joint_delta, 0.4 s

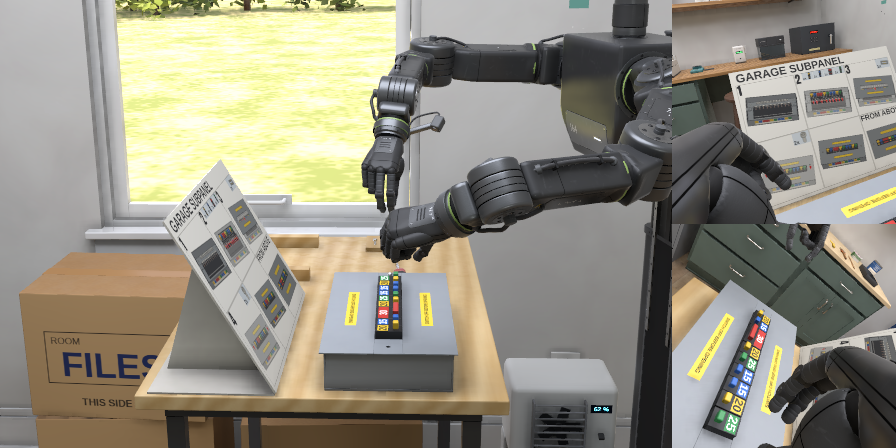R joints 94 7 -98 78 89 -47 10, 540 138 199, 0 0 -100, 46 89 0, 24, tips 12 21 104, 20 57 105, 5 57 105, -8 34 55, -18 33 50. L joints 65 61 -52 43 125 -72 -33, 589 467 217, 1 -60 -80, -96 21 -17, 18, tips 12 -19 105, 13 -62 106, 5 -36 65, -8 -34 56, -18 -33 50. Torso joints 749. Base. Camera 861 1698 619, -14 -95 -27, -99 15 -1

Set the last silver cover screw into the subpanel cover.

R500499500499501499499500t500500500i500500500m500501500r500500499l500500500 L500500500500500500500563t500530498i507474498m499452541r500500500l501500500 B500500500
